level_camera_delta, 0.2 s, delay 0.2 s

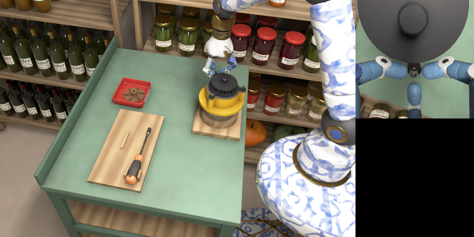R 153 708 877, 0 100 0, -98 0 19, 21, tips 0 -18 132, 16 9 132, -16 9 132. Base. Camera 879, 2 73 68, 100 -3 0

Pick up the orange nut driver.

R500473500500500500501t500500500i500500500m500500500 B500500500
